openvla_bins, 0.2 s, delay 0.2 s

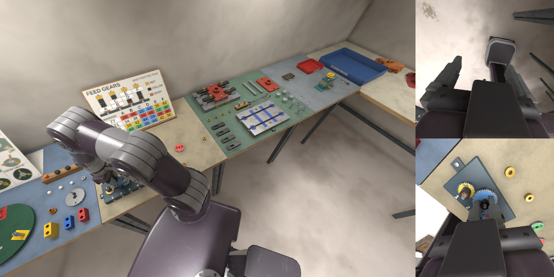R -444 198 780, 0 58 81, -8 -81 58, 20. L -481 519 353, 0 58 81, 30 -78 55, 94. Base. Head -72 54. Camera 826, 0 -58 -81

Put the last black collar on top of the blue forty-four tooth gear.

128 128 129 128 128 128 0 128 128 128 128 128 128 255 128 128 128 128 128
